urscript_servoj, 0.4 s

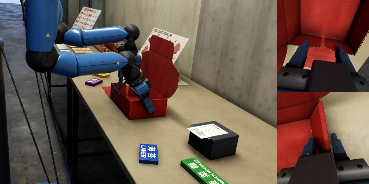R joints -15 -9 99 -8 -61 17, 472 -139 47, 50 0 -87, 0 -100 -1, 41. L joints -18 8 92 0 -100 -72, 468 92 87, 2 0 -100, -100 0 -2, 67. Torso joints 777. Base. Camera -31 -1183 503, 38 87 -32, 92 -37 8
servoj([-0.2618, -0.1655, 1.7334, -0.1421, -1.0686, 0.3040]) # right
rq_move(144) # right
servoj([-0.3076, 0.1407, 1.6142, -0.0038, -1.7429, -1.2623]) # left
rq_move(73) # left
set_torso([0.777])
set_base([0.000, 0.000, 0.0000])

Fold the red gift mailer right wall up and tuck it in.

servoj([-0.2576, -0.1567, 1.6894, -0.1959, -1.0470, 0.3105]) # right
rq_move(202) # right
servoj([-0.3047, 0.1480, 1.5625, -0.0018, -1.7154, -1.2645]) # left
rq_move(68) # left
set_torso([0.776])
set_base([0.000, 0.000, 0.0008])
